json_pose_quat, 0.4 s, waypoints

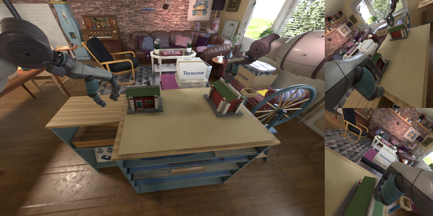R 845 -517 1064, 0 0 -100, 100 -5 0, 4, tips 21 41 153, 24 76 155, 9 55 79. L 601 176 1133, 0 0 -100, -76 65 0, 31, tips 21 -32 153, 30 -83 155, 6 -83 155. Base. Head -6 42. Camera 213 -9 1416, 74 -8 -67, -11 -99 0
{"right": {"position": [0.845, -0.517, 1.064], "rotation": [0.001, 0.726, 0.688, -0.001], "gripper": 0.004, "thumb": [0.021, 0.041, 0.153], "index": [0.024, 0.076, 0.155], "middle": [0.009, 0.055, 0.079]}, "left": {"position": [0.601, 0.176, 1.133], "rotation": [0.000, -0.419, 0.908, 0.000], "gripper": 0.031, "thumb": [0.021, -0.032, 0.153], "index": [0.030, -0.083, 0.155], "middle": [0.006, -0.083, 0.155]}, "base": [0.000, 0.000, 0.000], "head": [-0.106, 0.735]}

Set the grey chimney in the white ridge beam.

{"right": {"position": [0.844, -0.517, 1.064], "gripper": 0.005, "thumb": [0.021, 0.040, 0.153], "index": [0.024, 0.077, 0.155]}}
